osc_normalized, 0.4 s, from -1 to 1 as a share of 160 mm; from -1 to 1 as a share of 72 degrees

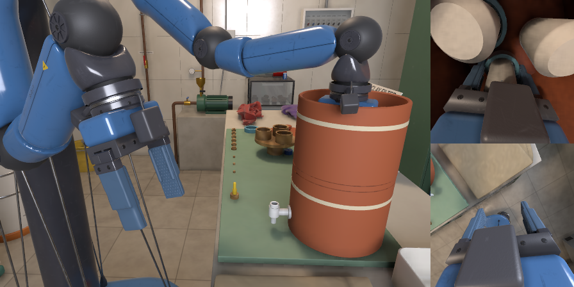R 426 -302 1029, 34 -6 -94, -9 -100 3, 75. L 659 -6 997, -1 1 -100, 97 -24 -1, 67. Base. Camera 610 -586 1223, -32 89 -33, 94 33 -1

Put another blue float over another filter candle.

[0.000, 0.000, 0.000, 0.000, 0.000, 0.000, -0.60, 0.000, 0.000, 0.000, 0.000, 0.000, 0.000, -0.75, 0.000, 0.000, 0.000]
